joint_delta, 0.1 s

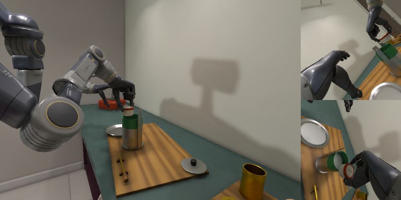R joints -11 50 -52 92 8 -92 14, 480 103 215, 27 -26 -93, 72 70 2, 30, tips 15 15 125, 16 76 126, 6 45 63, -10 42 56, -22 42 51. L joints 81 2 -24 108 82 -82 -75, 429 336 212, 70 -23 -68, -60 33 -73, 96, tips 15 18 119, 21 -112 120, 4 -113 122, -13 -113 118, -28 -110 98. Torso joints 615. Base. Camera 427 -509 360, 24 95 -18, 97 -24 2

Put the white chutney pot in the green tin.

R457539503413511542518485t500510499i501491499m500500500r500500500l501499501 L500500500501500499500500t500500500r500500500l500500500 B500500500
